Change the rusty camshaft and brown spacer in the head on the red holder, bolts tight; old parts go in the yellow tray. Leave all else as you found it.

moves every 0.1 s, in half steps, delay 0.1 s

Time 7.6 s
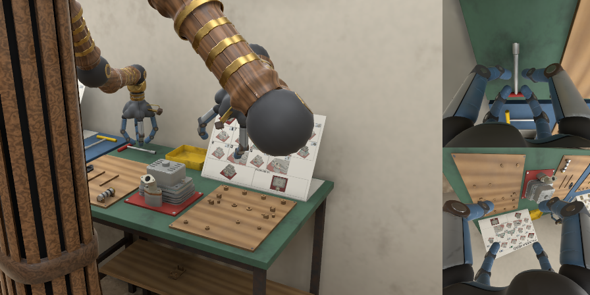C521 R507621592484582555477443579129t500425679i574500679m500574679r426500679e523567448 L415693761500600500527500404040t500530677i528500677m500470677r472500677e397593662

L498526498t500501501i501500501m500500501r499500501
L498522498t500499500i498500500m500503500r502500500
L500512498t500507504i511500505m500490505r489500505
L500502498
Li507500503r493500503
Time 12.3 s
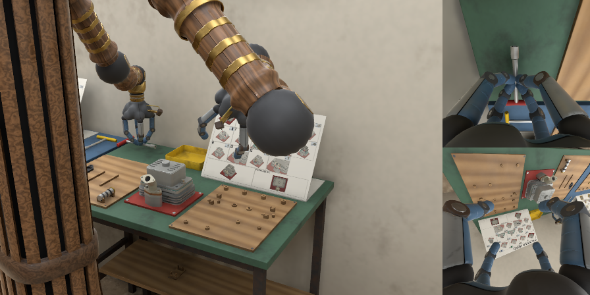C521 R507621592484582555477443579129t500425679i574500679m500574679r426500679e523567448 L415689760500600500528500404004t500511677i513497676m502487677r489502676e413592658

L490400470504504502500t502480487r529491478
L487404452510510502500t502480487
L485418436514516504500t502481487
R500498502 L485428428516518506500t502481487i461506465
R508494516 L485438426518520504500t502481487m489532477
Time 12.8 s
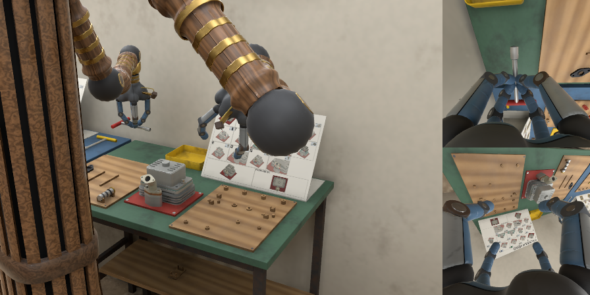C521 R507621591484582555477443579129t500425679i574500679m500574679r426500679e523567449 L411665748498599510519511402004t500511677i513496676m502487677r488502676e405604634

R514492528 L485446424518522504500t502481487i461506464r529490478
R516490532 L489450426518522504500t502481487
R518490532 L497454428520524506500t502481487
R519490534500502498500 L499456430522524506500t502481488
R517488534 L507458428526528504500t502481488m489531477r529489478e403500411
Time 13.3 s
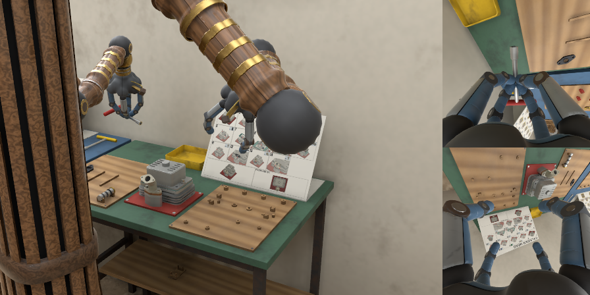C521 R512619599484582555477443579129t500425679i574500679m500574679r426500679e529569458 L409650729498595531497531405004t500511677i513496676m502487677r488502676e379610609

R519488536 L523464426530534506500t502481488i460507463e410492401
R521488536502500498500 L539468421534536507500t502481488e416482393
R525488540 L557472423540540507500t502482488m488531477e410472399
R527486544 L575480427546548507500t502482488i460507462
R527484550500500498500 L591488431550552509500t502482488r528488478
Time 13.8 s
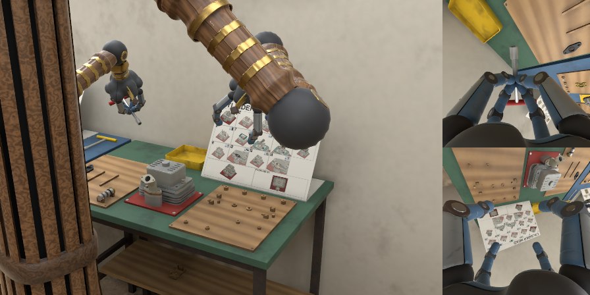C521 R519616610484582555477443579129t500425679i574500679m500574679r426500679e536571470 L420640710507580560465558427004t500511677i513496676m502487677r488502676e353604583

R529484554 L601496436552554511500t502482488
R531484556 L609500440554556511500t502482488
R531484554 L611502440554558509500t502482488i460508462m488531477
R531484554502500496500 L611502440554558509500t502482488r528487478
R529482552 L607502442554556509500t502482488
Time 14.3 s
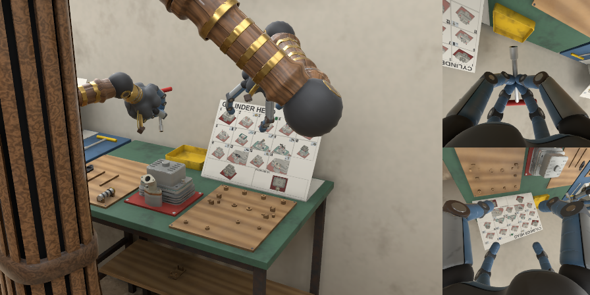C521 R528612625485582554476443579129t500425679i574500679m500574679r426500679e544569485 L450638693538546580434574488004t500511677i513496676m502487677r488502676e338598576

R527484548 L599500446550552509500t502482488
R519488536 L575502459536540507500t502482488m487531477
R510490524 L550502473524528504500t502482488
R508492518 L536500481518522502500t503483488
R508492516 L534500483518520504500t503483488r528486478e520506500
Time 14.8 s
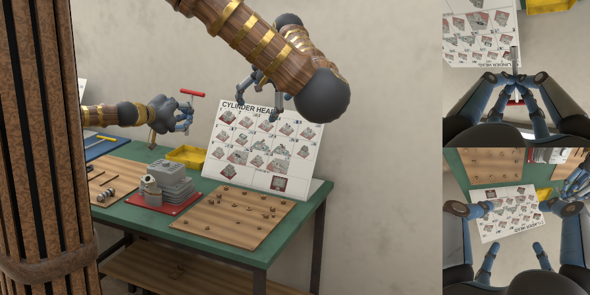C521 R534609635486582555475443579129t500425679i574500679m500574679r426500679e549567494 L472637682565521573434565539004t500511677i513496676m502487677r488501676e343599573

R508494518 L534502483518520504500t503483489e510508518
R508494518 L534502483518520504500t503483489e493510542
R506494514 L534500483518520504500t503483489e481510564
R502494512500500498500 L534498483518518504500t503483489m486531477e481508574
R502494512 L534498483518518502500t503483489e485506574
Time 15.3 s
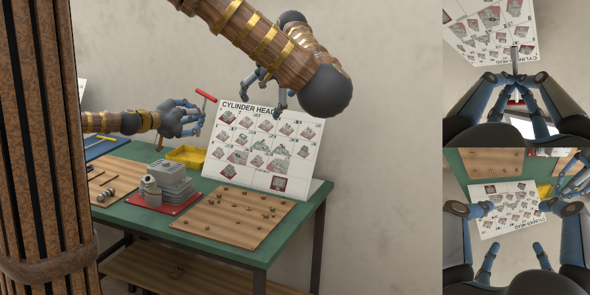C521 R537607640486582555475443578129t500425679i574500679m500574679r426500679e551565499 L483637676577513563441553561004t500511677i513496676m502487677r488501676e340601585

R504494510 L534498483516518502500t503483489e489506572
R504496510 L534496483516518504500t503483489e493506570
R504496510 L534498481518518504500t503483489r528485477e499504568
L536498481520520504500t503484490e503504570
L540496479520522504500t503484490
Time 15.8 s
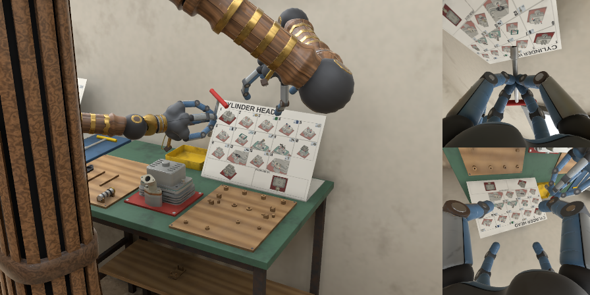C521 R539606643486582555475443578129t500425679i574500679m500574679r426500679e552564501 L494637671586505550452540578004t500511677i513496676m502487677r488501676e339602604

L542496479520522504500t503484490i461508463
L542496479520520504500t503484490
L540496479520520504500t503484490r528484478
L536498481520520504500t503484490m485530478
L526498488514516504500t503484490r528484477
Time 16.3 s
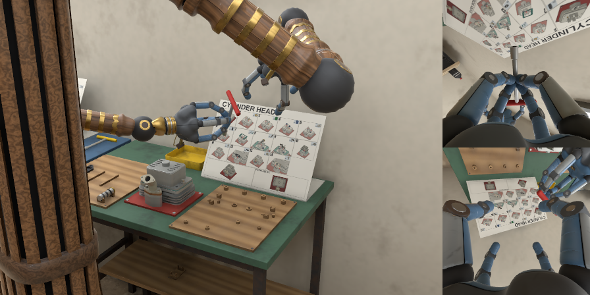C521 R539606643486582555475443578129t500425679i574500679m500574679r426500679e552565501 L506637665594500533468521592004t500511677i513496676m502487677r488501676e343602624

L510498494t503484490
L500496496t503484490
Lt503484490
Lt503484490r528483477
Lt503485490i461509463m484530477
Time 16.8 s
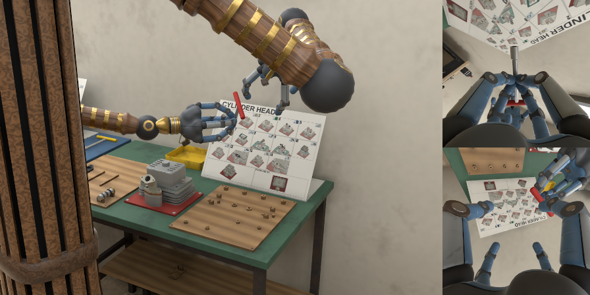C521 R539606643486582555475443578129t500425679i574500679m500574679r426500679e552565501 L509636663596500528472517595004t500511677i513496676m502487677r488501676e344601626

Lt503485490
L498500500500500498500t503485490
L498498498t503485490
L498498498t503485490
R482500502 Lt503485491
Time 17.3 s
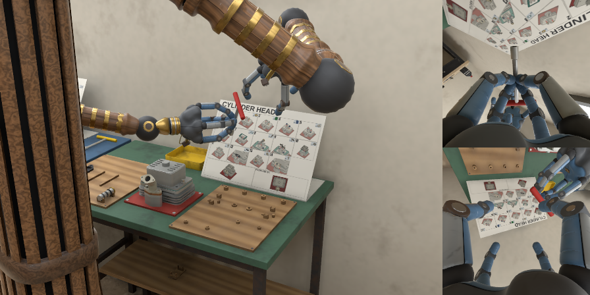C521 R539607643486582555475443578129t500425679i574500679m500574679r426500679e552565501 L509636663596500528473517595004t500511677i512497676m502487677r488501676e344601627

R460506507498502502500 Lt503485491
R438512513496502504500 Lt503485491
R424512519496502506500 Lt503485491r529483477
R422518521 Lt503485491
R432524521498500504500 Lt503485491
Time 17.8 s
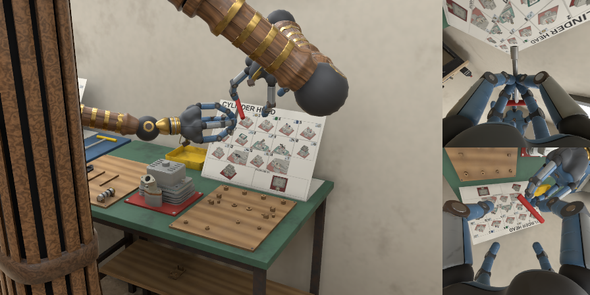C521 R525609646484583553478444580129t500425679i574500679m500574679r426500679e548570508 L509637663596500528472517595004t500511677i513497676m502487677r488501677e344601627

R450528521498500504500e489514534 Lt504485491
R466532521 Lt504485491
R482534520 Lt504485491
R488532518 Lt504485491
R494522512500502500500 Lt504485491
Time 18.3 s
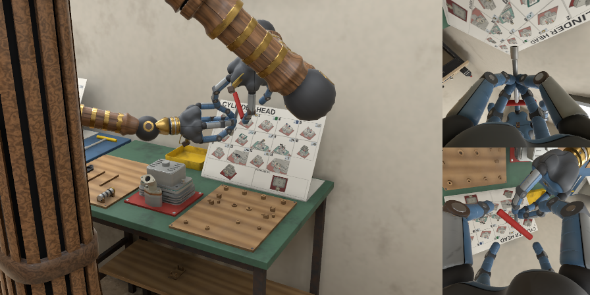C521 R515619653482584552479445581129t500425679i574500679m500574679r426500679e545574515 L509637664596500528472517595004t500511677i513497676m502487677r488501677e344601627

R496508504 Lt504485491
Lt504485491
Rt500501500i499500500m500499500r501500500 Lt504486491
Rt500505500i495500500m500495500r505500500 Lt504486491
Lt504486491
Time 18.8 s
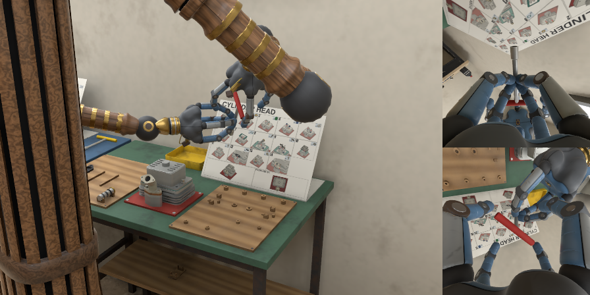C521 R515621654483584552480445581129t500426679i574500679m500574679r426500679e544575516 L509637664596500528473517595004t500511677i513497676m502487677r488501677e344601627

Rt500505500i495500500m500495500r505500500 Lt504486491
Rt500505500i495500500m500495500r505500500 Lt504486491r529483476
Rt500505500i495500500m500495500r505500500 Lt504486491
Rt500505500i495500500m500495500r505500500 Lt504486492
Rt500505500i495500500m500495500r505500500 Lt504486492
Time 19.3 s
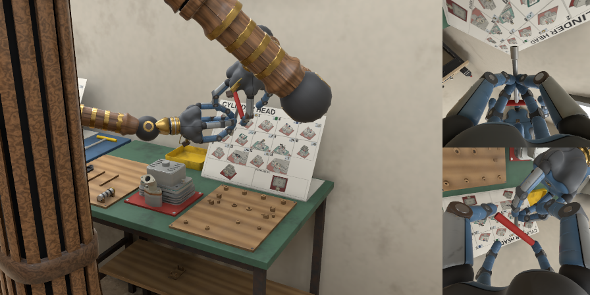C521 R515621654483584552480445581112t500434679i566500679m500566679r434500679e544575516 L509637664596500528473517595004t500511677i513497676m502487677r488501676e344601627

Rt500505500i495500500m500495500r505500500 Lt504486492
Rt500500499i495500500m500495500r505500500 Lt504486491
Rt500499500i495500500m500500499r505500500 Lt504486491
Ri495500500r505500500 Lt504486491
Ri495500500m500501500r505500500 Lt504486492
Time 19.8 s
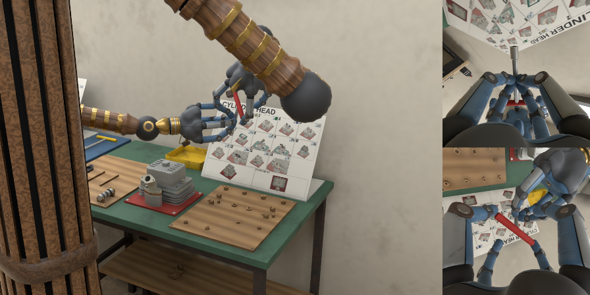C521 R515621654483584552480445581108t500435679i559500679m500563679r441500679e544575516 L509637664596500528473517595004t500511677i513496676m502487677r488501677e344601627

Ri495500500r505500500 Lt504486492
Ri495500500r505500500 Lt504486492
Ri495500500r505500500 Lt504486491
Ri495500500r505500500 Lt504486491
Ri495500500r505500500 Lt504486491
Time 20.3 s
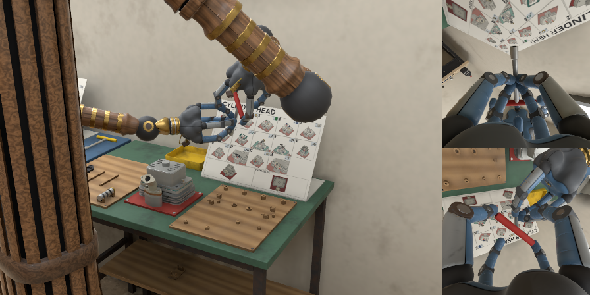C521 R515621654483584552480445581109t500435679i552500679m500564679r448500679e544575516 L509637664596500528472517595004t500511677i513496676m502487677r488501677e344601627

Ri495500500r505500500 Lt504486491
Ri495500500r505500500 Lt504486491
Ri495500500r505500500 Lt504486492
Ri495500500r505500500 Lt504486492
Ri495500500r505500500 Lt504486492
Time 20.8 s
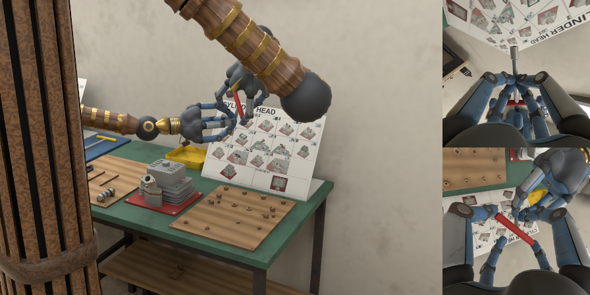C521 R515621654483584552480445581109t500435679i545500679m500564679r455500679e544575516 L509637664596500528473517595004t500511677i513496676m502487677r488501677e344601627

Ri495500500r505500500 Lt504486491
Ri495500500r505500500 Lt504486491
Ri495500500r505500500 Lt504486491
Ri495500500r505500500 Lt504486492
Ri495500500r505500500 Lt504486492
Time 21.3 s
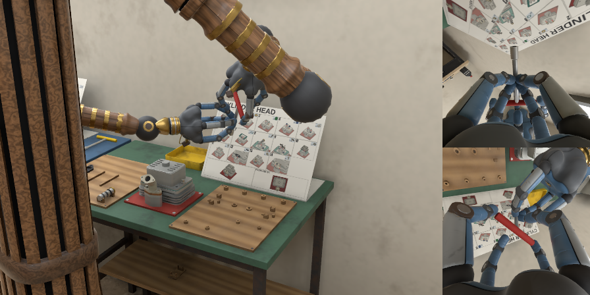C521 R515621654483584552480445581109t500435679i537500679m500564679r463500679e544575516 L509637664596500528472517595004t500511677i513496676m501487677r488501677e344601627

Ri495500500r505500500 Lt504486492
Ri494500500r506500500 Lt504486491
Ri494500500r506500500 Lt504486491
Ri494500500r506500500 Lt504486491
Ri494500500r506500500 Lt504486492
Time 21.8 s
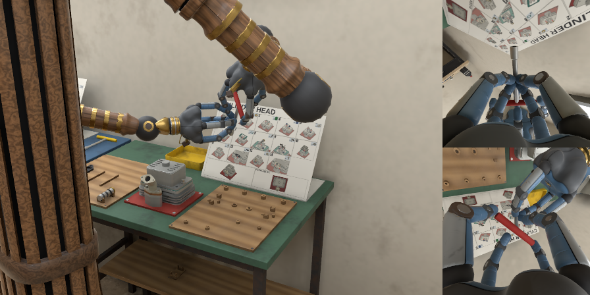C521 R515621654483584552480445581109t500435679i529500679m500564679r471500679e544575516 L509637664596500528472517595004t500511677i513496676m501487677r488501677e344601627

Ri494500500r506500500 Lt504486492
Ri494500500r506500500 Lt504486492
Ri494500500r506500500 Lt504486491
Ri494500500r506500500 Lt504486491
Ri494500499r506500499 Lt504486491
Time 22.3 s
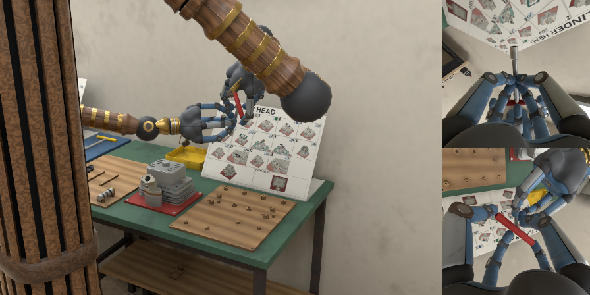C521 R515621654483584552480445581109t500435679i521500680m500564679r479500680e544575516 L509637664596500528472517595004t500511677i513496676m501487677r488501677e344601627

Ri493500499r507500499 Lt504486492
Ri494500500r506500500 Lt504486492
Ri497500500r505500500 Lt504486492
Ri500500499r506500500 Lt504486492
Rt500506499i490500494m500491499r509500495 Lt504486491
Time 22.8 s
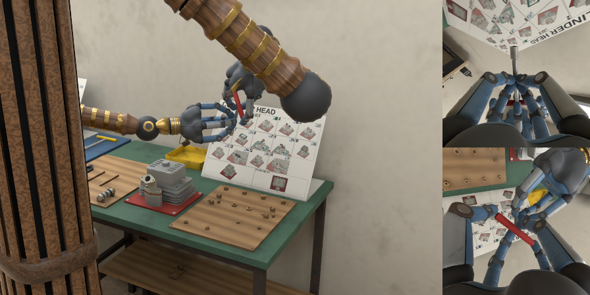C521 R515621654483584552480445581109t500435679i515500680m500564679r486500680e544575516 L509637664596500528472517595004t500511677i513496676m501487677r488501677e344601627

Rt500518496i474500484m500475494r523500484 Lt504486491m484530478
Rt500528492i462500473m500461488r535500472 Lt504486491
Rt500530491i461500470m500458486r537500469 Lt503486492
Rm501459486r537500470 Lt503486492
Lt503486492
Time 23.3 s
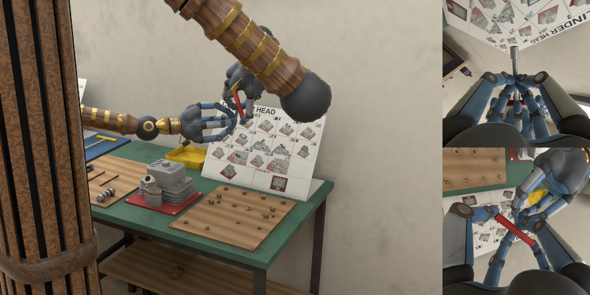C521 R515621654483584552480445581102t500439678i513500678m499560678r489500678e544575516 L509636663596500528473517595004t500511677i512496676m501487677r488501677e344601627

Rr536500471 Lt503486491
Lt503486491
Rm501463487r535500473 Lt503486491
Lt503486492
Lt503486492
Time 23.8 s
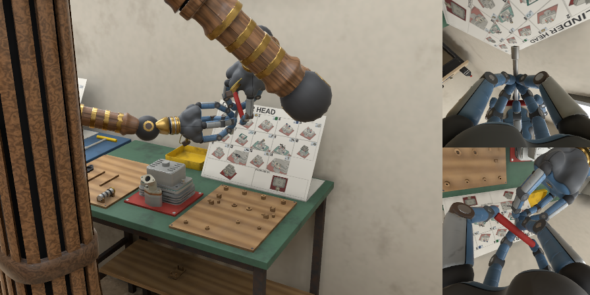C521 R515621654483584551480446582099t500439678i513500678m499557678r490500677e545574516 L509636664596499528473517595004t500511677i512496676m502487677r488501677e344601627

Lt503486492
Ri462499471m503464487r534499474 Lt503486491
Lt503486491
R500490498 Lt503486491
Lt503486492
Lt503486492
Lt503486492
Lt503486491
Rr533498474 Lt503488493i465507470m487527481r528491479
Lt501495497i484504489m496512493r511496493
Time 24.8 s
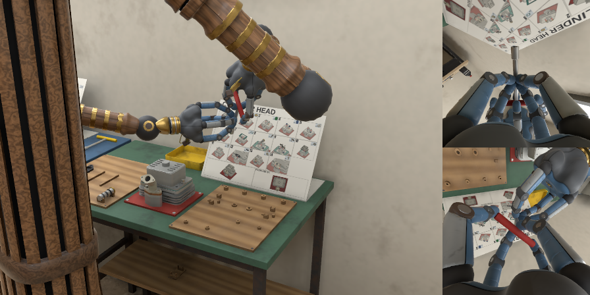C521 R515621654483584551480446582099t500439678i513500678m499557678r490500677e545574517 L509636664596499528473517595004t500511677i512496676m501487677r488501677e344601627

Lt500501500i501500500m500499500r499500500
Lt500501500i501500500
Rm503464487r532498476 Lt500501500i502500500m500498500r499500500
Lt500502500i503499500m501498500r499500499
Lt500505500i505500500m501496500r496499499
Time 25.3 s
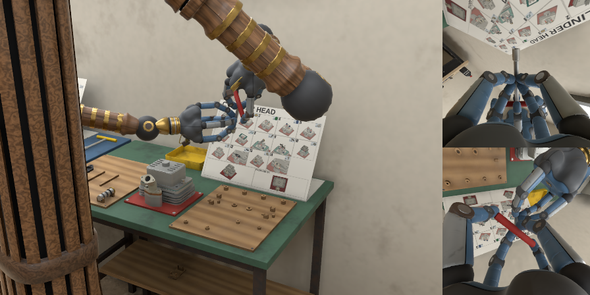C521 R515620654483584552480446582099t500439678i513500678m499557678r490500677e545574516 L509636664596499528472517595010t500514678i515497676m501484678r485502678e344601627

Ri461498470r532497476 Lt500514500i512501501m500490500r488499500
Lt500519500i515502502m499487501r482498500
Lt500515501i511502502m499489501r484498501
Rm504472489r531497477 Lt500505501i506502502m499493501r492499501
Rt500514496i460503474m499484494r538503475 Lt500499501r500499501
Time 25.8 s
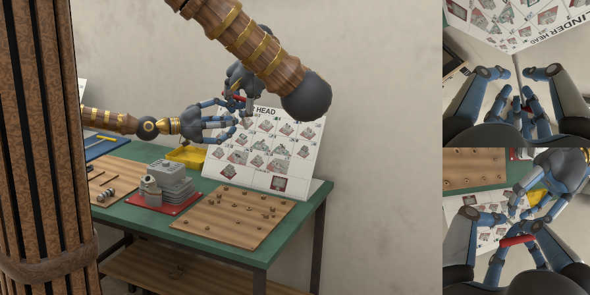C521 R515620654483584552480445581040t500466670i507495675m501526668r495496674e545574516 L509637663596500528473517595042t500533678i529499678m500471678r467500678e344601627

Ri455505475m499490498r542504476 Lr502500501
Rt500507499i454505471m499490497r544503473
Rt500506500i451504465m501490497r545502468 Lr502500500
Rt500505499i449504461m502489495r545501464
R498498498t500504499i456510465m501491496r538495469
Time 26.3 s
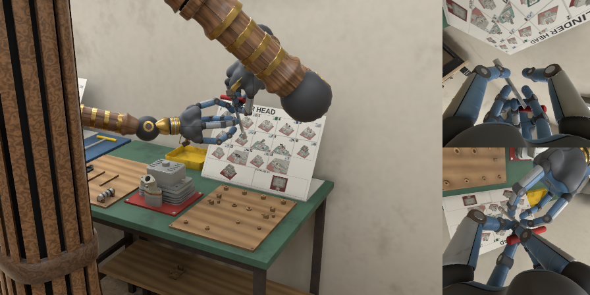C521 R515620654483584552480445581020t500476669i478489665m500516666r524510663e545574516 L509636663596500528473517595042t500531679i530500679m500469679r469500679e344601627

Rt500502500i495510489m500497499r502491491
Rt500503500i506510498m500497500
Rt500486510i541509527m500519515r460491526
Rt500481512i539508529m500518514r461492528
Rt500431509m500513510r469493521 Li499500499
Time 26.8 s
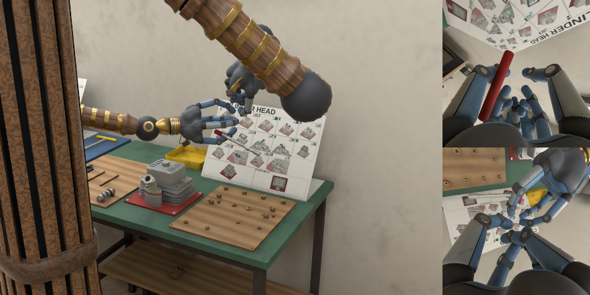C521 R515620654483584552480445581038t500468678i495492672m499525676r506508672e545574516 L509636664596499528473517595042t500531679i531500679m500469679r470500679e344601627

Rt500430501i513506507m501501503r486495507
Rt500447496m500497501
Rt500479496m500496500
Rt500495499m500495500
Rt500503500m500495500
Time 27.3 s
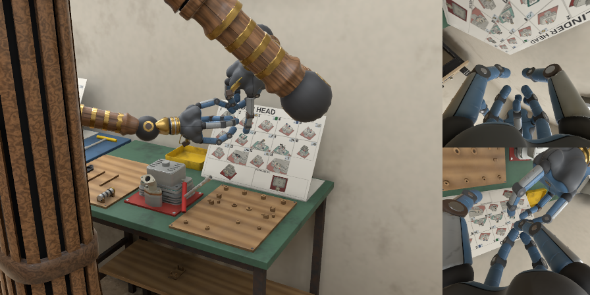C521 R515620654483584552480445581107t500398679i509497679m500524679r492503679e545574516 L509636664596500528473517595042t500531679i531500679m500469679r470500679e344601627

Rt500509500m500495500
Rt500514500m500494500r501499500
Rt500515500m500494500
Rt500514500i498500500m500494500
Rt500511499m500493499r500500499
